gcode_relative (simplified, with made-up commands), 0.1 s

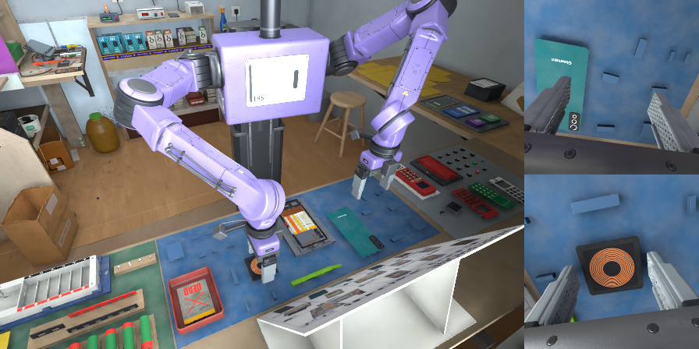R 563 -180 22, 0 0 -100, -100 -9 0, 77. L 467 166 90, 0 0 -100, -12 99 0, 88. Base. Camera 954 -294 618, -75 22 -62, 28 96 0

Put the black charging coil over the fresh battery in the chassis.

T1 G91 G1 X0.4 Y0.0 Z-0.8
